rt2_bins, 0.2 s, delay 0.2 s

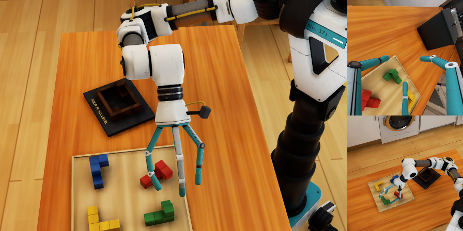R 566 -23 148, 40 56 -73, 91 -21 35, 94, tips 0 -56 200, 45 26 200, -45 26 200. Base. Camera 982 382 1050, -46 -47 -75, -72 70 0

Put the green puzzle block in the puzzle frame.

0 132 127 121 102 147 130 90 128 128 128 128 128 128 128 128 128 128 128 128
